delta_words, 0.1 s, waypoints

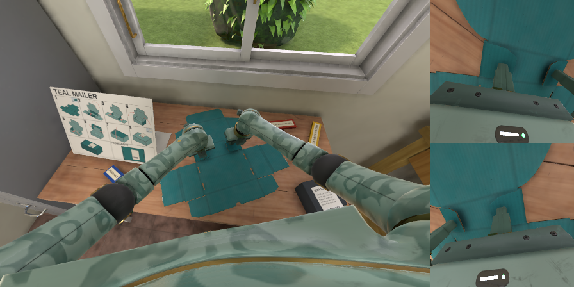R 77 642 435, -22 95 20, 94 16 29, 0. L -57 642 382, 5 95 29, 94 -14 30, 0. Base. Head -10 56. Camera 671, 0 83 56, 100 0 0

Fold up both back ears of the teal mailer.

R right 33 up 35 away 10 tipaway 0 open 1 L left 32 up 34 near 10 tipaway 0 B500500500 E503501
